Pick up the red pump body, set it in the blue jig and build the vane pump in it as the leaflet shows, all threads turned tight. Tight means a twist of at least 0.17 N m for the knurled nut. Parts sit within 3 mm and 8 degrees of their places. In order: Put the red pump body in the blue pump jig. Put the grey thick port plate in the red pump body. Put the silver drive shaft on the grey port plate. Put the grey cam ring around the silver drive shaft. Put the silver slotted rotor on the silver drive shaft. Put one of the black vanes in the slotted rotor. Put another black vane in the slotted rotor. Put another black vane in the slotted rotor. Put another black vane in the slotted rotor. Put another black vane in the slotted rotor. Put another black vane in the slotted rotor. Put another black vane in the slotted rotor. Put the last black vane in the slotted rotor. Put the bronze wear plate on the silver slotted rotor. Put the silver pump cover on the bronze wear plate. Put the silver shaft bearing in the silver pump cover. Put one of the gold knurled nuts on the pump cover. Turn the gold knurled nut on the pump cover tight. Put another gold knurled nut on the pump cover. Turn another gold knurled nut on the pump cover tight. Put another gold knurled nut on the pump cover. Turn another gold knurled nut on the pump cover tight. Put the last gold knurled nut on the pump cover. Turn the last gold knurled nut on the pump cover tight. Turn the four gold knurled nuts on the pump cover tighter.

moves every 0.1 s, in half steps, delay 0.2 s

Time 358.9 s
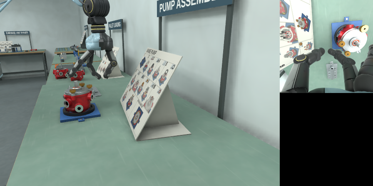C516 R462545477500600500402500478009t500483676i530626655m500515678r470626655e376418529

hold
hold
hold
hold
R488490519500490500500t500499500i500499502m500501500r500498502
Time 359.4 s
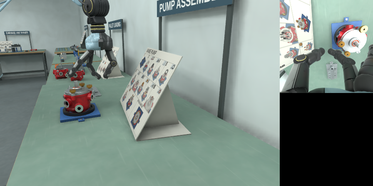C516 R462545476500600500402500479009t500483676i530626655m500515678r470626655e376418528

R476478543500476500500t500496500m500504500
R470470562500450500500t500492500m500508500
R475472568500424500500t500489500m500510500
R484476566500408500500t500490500m500510500
R489480563500404500500m500506500
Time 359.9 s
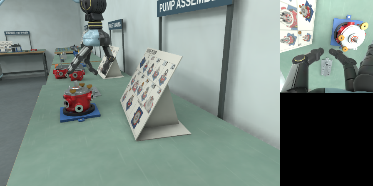C516 R458541485500600500410500456018t500479676i530625657m500520678r470625657e369414528

R494484559499404501500
R501486558500404500500e487476471
R507488558500406500500e493482474
R509490559500406500500
R515492559500406500500
